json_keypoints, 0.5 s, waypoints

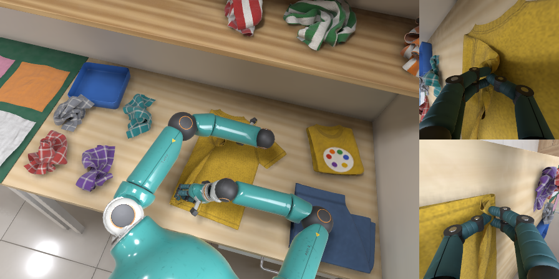R 300 183 815, -17 62 -76, -17 75 65, 0, tips 0 -5 142, 12 7 144, -12 8 144. L 639 178 813, 23 67 -71, 16 -74 -65, 0, tips 0 4 142, 12 -5 144, -12 -6 145. Base. Camera -13 -64 1842, 48 24 -84, 53 -85 6
{"right": {"points": [319.6, 107.9, 906.7, 301.4, 175.3, 808.6, 298.0, 190.2, 821.5], "thumb": [0.0, -4.8, 141.7], "index": [11.5, 6.8, 144.5], "middle": [-11.5, 7.8, 144.3]}, "left": {"points": [612.0, 98.2, 898.5, 640.8, 170.7, 806.8, 637.6, 185.6, 819.8], "thumb": [0.0, 4.2, 142.0], "index": [11.5, -4.9, 144.4], "middle": [-11.5, -5.6, 144.5]}, "base": [0.0, 0.0, 0.000]}

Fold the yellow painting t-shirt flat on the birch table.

{"right": {"points": [319.4, 106.7, 904.0, 301.6, 175.6, 806.8, 298.4, 190.3, 820.0], "thumb": [0.0, 14.6, 129.5], "index": [11.5, -11.0, 135.4], "middle": [-11.5, -10.1, 135.2]}, "left": {"points": [613.6, 87.4, 899.3, 642.4, 159.8, 807.6, 639.2, 174.7, 820.5], "thumb": [0.0, -16.8, 128.8], "index": [11.5, 12.1, 135.1], "middle": [-11.5, 12.1, 135.3]}, "base": [0.1, -0.4, 0.000]}
